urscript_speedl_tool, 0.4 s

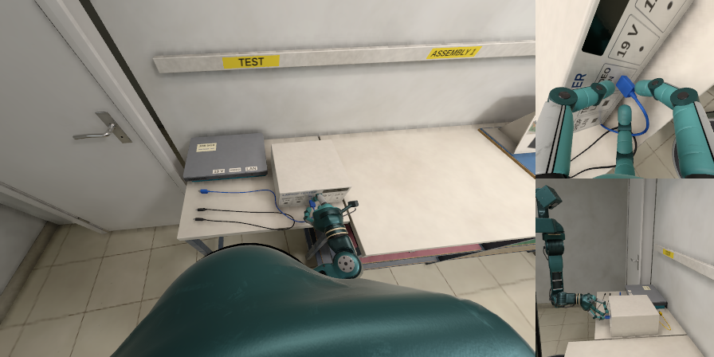R 176 604 297, -10 67 74, 9 74 -66, 30, tips 0 -23 153, 20 12 152, -20 12 153. Base. Head -17 55. Camera 1467, 0 82 57, 100 0 0

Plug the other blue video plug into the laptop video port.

speedl(in_tool([-0.001, 0.008, -0.060, 0.00, 0.00, 0.00]), a=5)
rq_move(204)
set_thumb([0.000, 0.000, 0.000])
set_index([0.000, 0.000, 0.000])
set_middle([0.000, 0.000, 0.000])
set_base([0.000, 0.000, 0.000])
set_head([0.00, 0.00])
